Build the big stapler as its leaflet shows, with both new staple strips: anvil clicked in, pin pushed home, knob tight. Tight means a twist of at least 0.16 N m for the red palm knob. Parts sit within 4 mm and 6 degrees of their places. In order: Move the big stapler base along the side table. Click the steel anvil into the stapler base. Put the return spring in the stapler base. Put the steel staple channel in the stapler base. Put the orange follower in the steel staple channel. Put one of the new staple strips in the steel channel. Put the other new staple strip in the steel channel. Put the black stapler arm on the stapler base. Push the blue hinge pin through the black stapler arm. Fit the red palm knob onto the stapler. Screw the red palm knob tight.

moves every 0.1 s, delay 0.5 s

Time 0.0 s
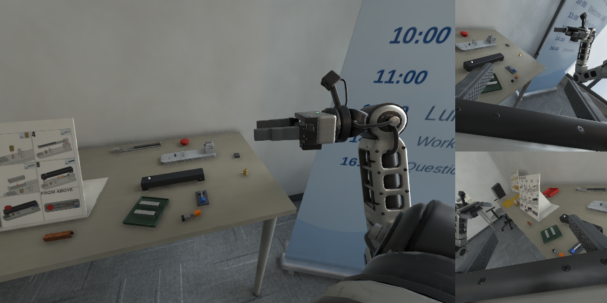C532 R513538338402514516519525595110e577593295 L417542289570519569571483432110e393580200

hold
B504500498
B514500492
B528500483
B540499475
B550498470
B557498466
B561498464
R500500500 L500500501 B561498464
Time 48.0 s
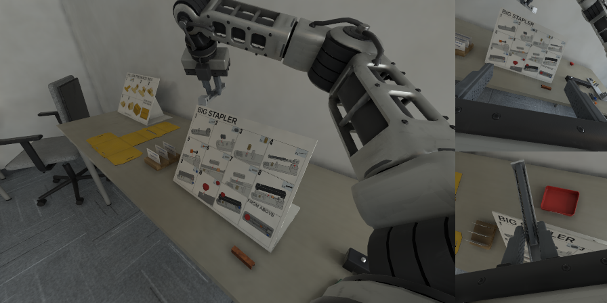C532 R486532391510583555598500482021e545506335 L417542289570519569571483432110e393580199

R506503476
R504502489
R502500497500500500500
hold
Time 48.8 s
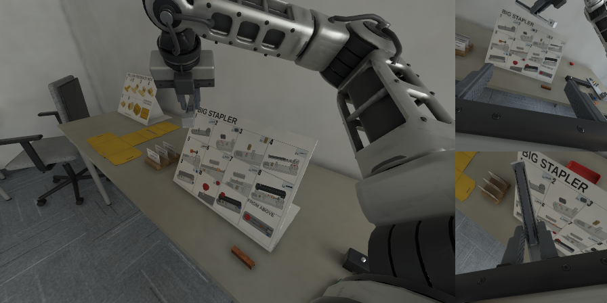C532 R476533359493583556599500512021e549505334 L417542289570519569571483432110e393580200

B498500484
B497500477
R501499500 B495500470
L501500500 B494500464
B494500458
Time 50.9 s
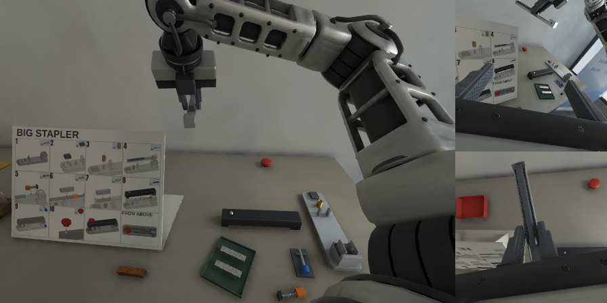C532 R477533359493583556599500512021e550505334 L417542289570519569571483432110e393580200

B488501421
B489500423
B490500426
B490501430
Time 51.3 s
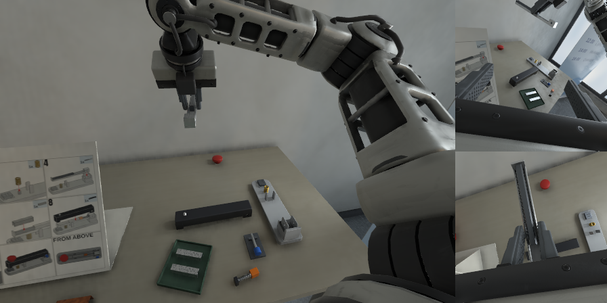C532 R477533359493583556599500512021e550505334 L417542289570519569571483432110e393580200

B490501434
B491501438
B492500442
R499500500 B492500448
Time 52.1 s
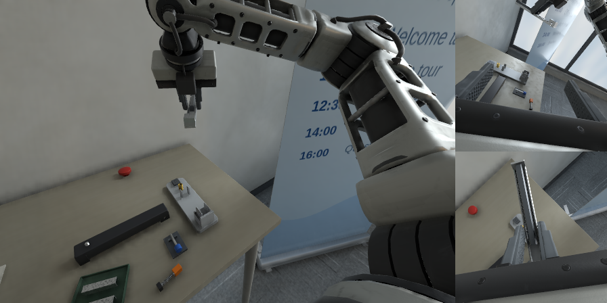C532 R477533359493583556599500512021e550505334 L417542289570519569571483432110e393580200

R499499499 B497500479
B498500485
R499499500 B499500492
hold
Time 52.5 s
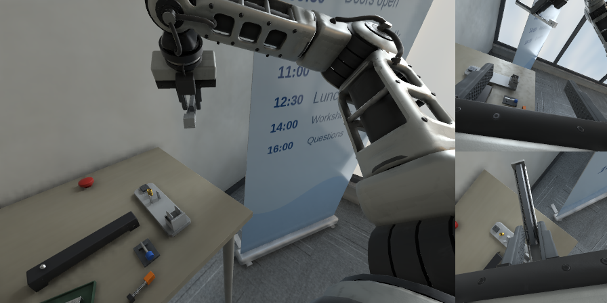C532 R477533359493583556599500512021e550505334 L417542289570519569571483432110e393580200

hold
hold
hold
R492507498500498500500
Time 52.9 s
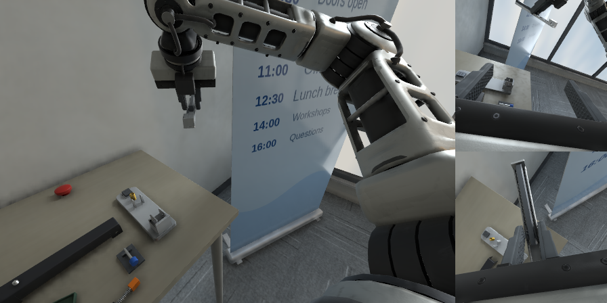C532 R476533359493583556599500512021e550505334 L417542289570519569571483432110e393580200

R483516496500496500500
R474526494500492500500
R468531493500487500500
R466535492500484500500
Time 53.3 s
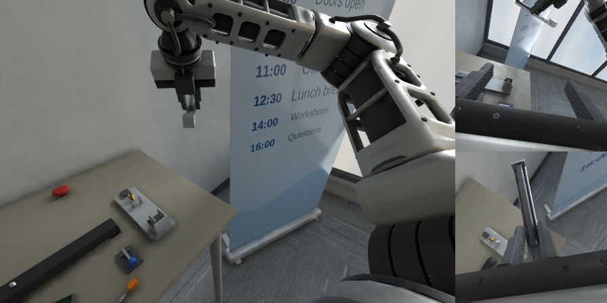C532 R476533359493583556599500512021e550505334 L417542289570519569571483432110e393580200

R466536491500483500500
R466537491500483501500
R466537491500483501500
R467538492500483500500e482515503
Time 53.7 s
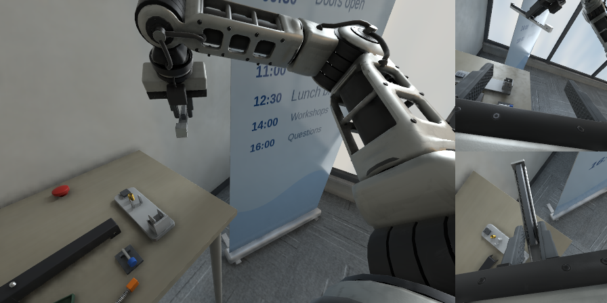C532 R470539358490583555598500519021e546507335 L417542289570519569571483432110e393580200

R468538492500484500500e482515502
R469539492500484501500e483518502
R471540492500483501500
R474541493501484500500
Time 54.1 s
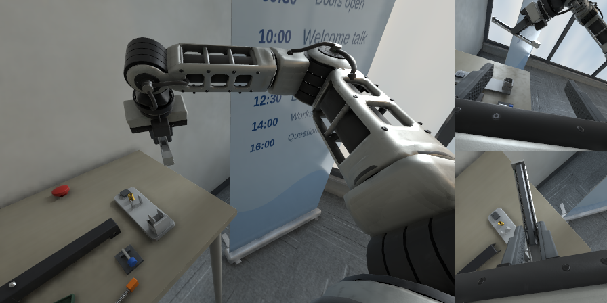C532 R455555354477583551591500542021e539514338 L417542289570519569571483432110e393580200

R479540494501486500500
R487533496500490501500
R494524499500495501500
R498513500
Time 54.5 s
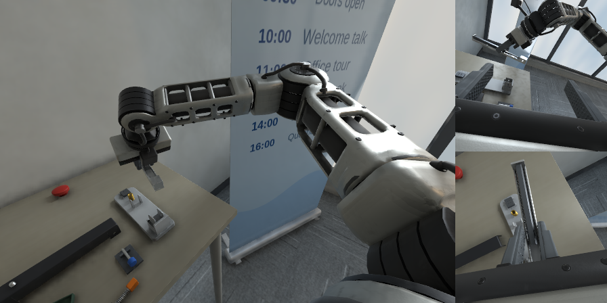C532 R440572351465583543578500563021e531521339 L417541289570519569571483432110e393580200

hold
R501499500500500500500
hold
R500500500
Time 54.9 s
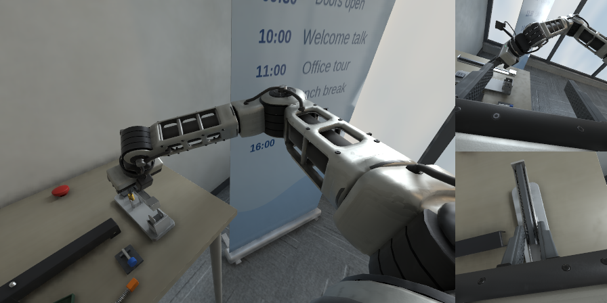C532 R431589348457583536563500577021e525530339 L417542289570519569571483432110e393580200

R499503500
R499507500501500501500
R500508500
R500508500
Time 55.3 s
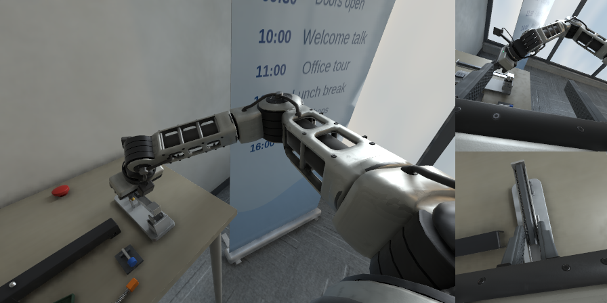C532 R431593348456583535562500578021e525533339 L417542289570519569571483432110e393580200

R500508500
R500508500
R501508500e498501500
R501508500
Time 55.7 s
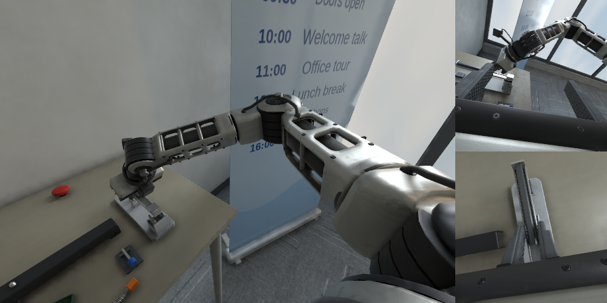C532 R431595348455582536562500578021e525534339 L417542289570519569571483432110e393580200

R501507500
R501506499
R501504499
hold
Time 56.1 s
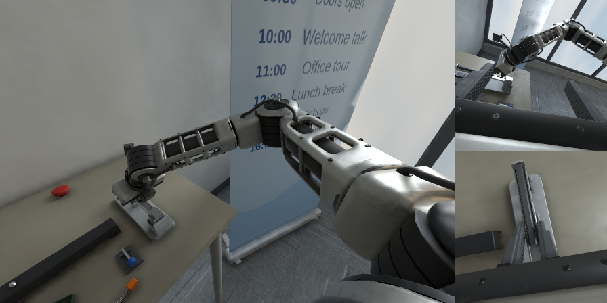C532 R431598348455582536562500578021e524536339 L417542289570519569571483432110e393580200

hold
R501501500500500500511
hold
hold
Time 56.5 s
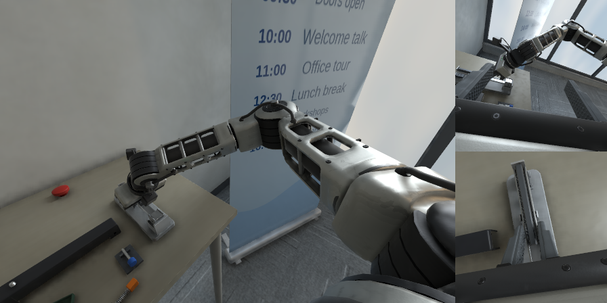C532 R431602348455582536562500578021e524536339 L417541289570519569571483432110e393580200

hold
hold
hold
R499489500 L508509503498499502487
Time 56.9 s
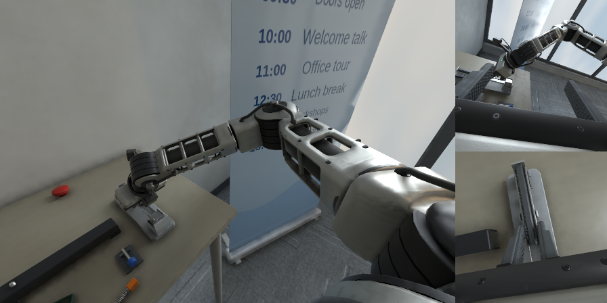C532 R431602348455582536562500578032e524537339 L417541289570519569571483432110e393580200

R500477500 L516520505495499505470
R504465499499500499500 L520528507491498509500
R509459497 L521532507489497512483
R519460493499500498500e518476501 L522533507488496513500
R529465489498500498500e526477501 L522534507487496513482
R537473487498500498500 L521534507487497513500
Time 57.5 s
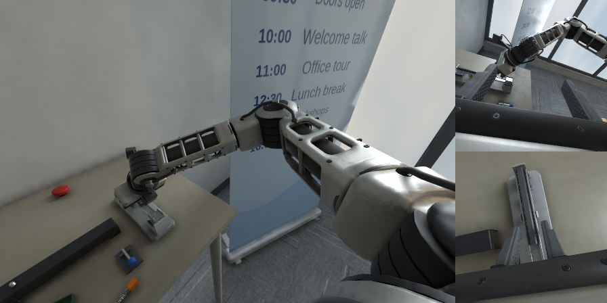C532 R431599348455582536562500578032e524536339 L420544290569522569572483433084e393580199

R542480485498500498500 L520534506487497513488
R545487484498500498500 L520534506487496513500
R547491484498500498500 L519534505487496513500
R548496484498500497500 L518535505487496513500
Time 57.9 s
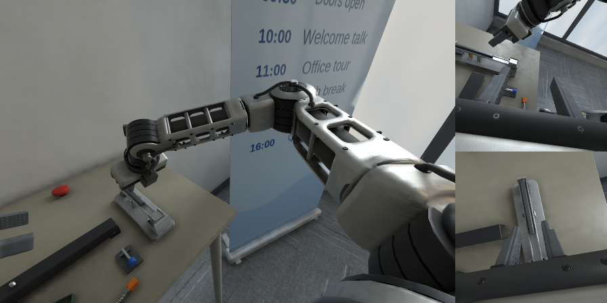C532 R437582346457583535562500578032e530527340 L429558293560545566578485439049e392578199

R547499484498500497500 L517536504487496514500
R545505484e541504489 L515536503487497513500
R541511485499500498500 L513535503487497512500
R529516489499500498500 L508532502491498509500
